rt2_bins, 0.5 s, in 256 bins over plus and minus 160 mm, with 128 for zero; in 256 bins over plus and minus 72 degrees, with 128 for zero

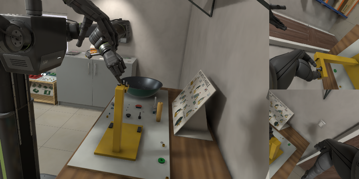R 432 -308 464, 0 0 -100, 100 0 0, 81, tips 13 -10 103, 18 89 104, 3 90 105, -11 90 102, -24 88 86. L 455 -101 311, 49 7 -87, -33 94 -11, 8, tips 12 -25 105, 13 -54 105, 6 -37 62, -8 -34 55, -18 -32 50. Base. Camera 609 -833 538, -12 94 -33, 99 15 8

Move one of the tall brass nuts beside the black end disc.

0 128 128 128 128 128 128 0 128 128 128 128 128 128 128 128 128 128 128 128 128 128 128 163 164 130 120 147 143 226 128 128 128 128 128 128 128 128 128 128 128 128 128 128 128 128 128 128
